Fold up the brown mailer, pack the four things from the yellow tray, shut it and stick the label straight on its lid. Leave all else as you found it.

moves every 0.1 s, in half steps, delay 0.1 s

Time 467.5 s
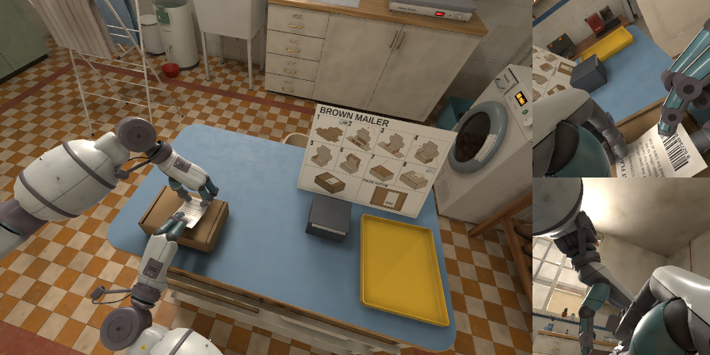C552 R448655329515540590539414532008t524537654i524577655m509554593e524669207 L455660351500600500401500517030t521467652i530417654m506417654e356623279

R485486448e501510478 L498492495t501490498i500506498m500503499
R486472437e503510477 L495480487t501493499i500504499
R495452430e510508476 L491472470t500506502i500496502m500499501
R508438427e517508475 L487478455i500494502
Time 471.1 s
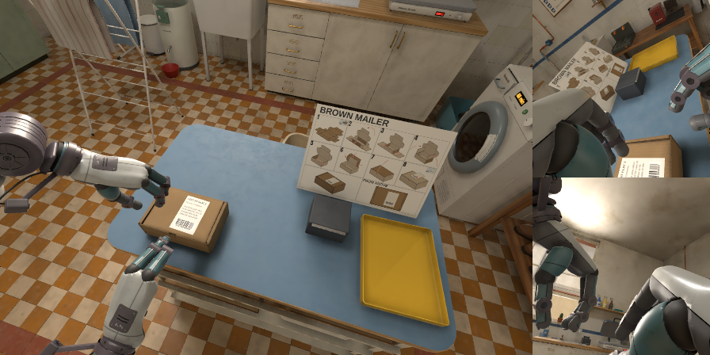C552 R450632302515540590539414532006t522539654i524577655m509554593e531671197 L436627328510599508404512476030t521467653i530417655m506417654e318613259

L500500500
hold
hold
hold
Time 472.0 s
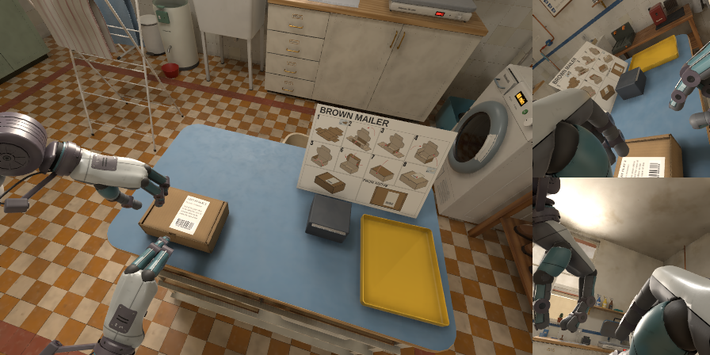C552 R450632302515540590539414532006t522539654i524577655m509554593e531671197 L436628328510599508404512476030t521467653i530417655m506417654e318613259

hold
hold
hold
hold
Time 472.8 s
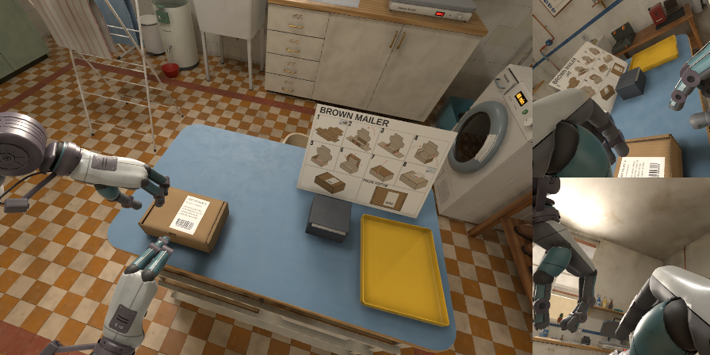C552 R450632302515540590539414532006t522539654i524577655m509554593e531671197 L436628328510599508404512476030t521467653i530417655m506417654e318613259

done
